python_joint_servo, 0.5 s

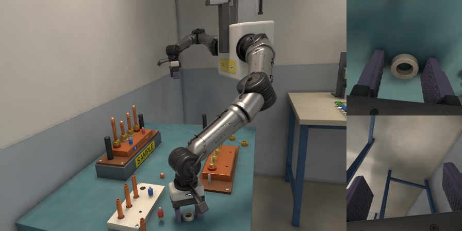R joints 5 102 -13 138 -87 76 -135, 309 -399 278, 0 0 -100, 0 -100 0, 94. L joints 57 60 -85 48 94 -62 -104, 489 646 13, 0 0 -100, 100 0 0, 51. Torso joints 455. Base. Camera 605 1237 519, -15 -94 -30, -98 18 -8
right.servo_j([0.089, 1.786, -0.220, 2.400, -1.519, 1.327, -2.352])
right.gripper.move(0.094)
left.servo_j([0.992, 1.055, -1.479, 0.838, 1.644, -1.076, -1.817])
left.gripper.move(0.051)
torso.move(0.455)
base.move(0.000, 0.000, 0.000)

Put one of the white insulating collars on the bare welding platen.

right.servo_j([0.090, 1.786, -0.221, 2.400, -1.519, 1.326, -2.352])
left.servo_j([0.992, 1.057, -1.479, 0.841, 1.642, -1.076, -1.815])
left.gripper.move(0.000)
